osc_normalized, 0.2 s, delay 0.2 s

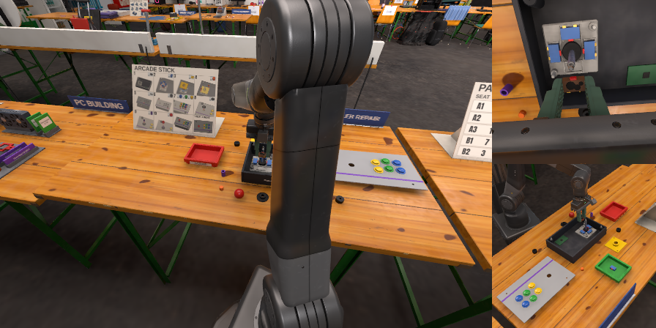R 455 245 100, 1 0 -100, 28 -96 0, 27. Base. Camera -94 39 569, 67 33 -67, 45 -90 0

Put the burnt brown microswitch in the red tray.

[-0.017, 0.210, 0.040, 0.000, 0.000, 0.000, 0.68, 0.000, 0.000, 0.000]
